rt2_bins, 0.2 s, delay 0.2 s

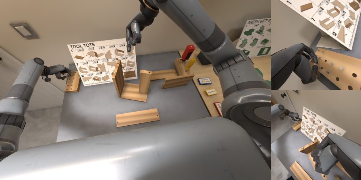R 469 -47 392, -57 27 -77, 81 33 -48, 0, tips 23 43 81, 23 47 124, 6 44 75, -13 40 67. L 636 424 62, 4 -2 -100, -81 58 -4, 0, tips 17 -36 107, 25 -54 109, 6 -45 65, -13 -42 58. Base. Head -9 62. Camera 113 -10 698, 46 -7 -89, -16 -99 0

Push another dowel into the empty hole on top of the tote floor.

0 128 128 128 128 128 128 255 128 128 128 128 128 128 128 128 128 128 128 128 127 126 152 126 128 126 254 128 128 128 128 128 128 128 128 128 128 128 128 128 128 128 128 128
